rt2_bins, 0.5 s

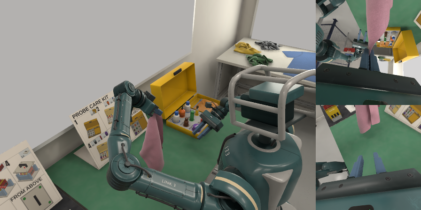R 340 -161 954, 34 75 -58, 92 -40 2, 28. L 441 17 1149, -24 -66 -71, 94 -35 1, 2. Base. Camera -57 705 1753, 49 -67 -56, -81 -59 0

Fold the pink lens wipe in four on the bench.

0 130 131 129 128 128 124 190 128 128 128 128 128 128 255 128 128 128
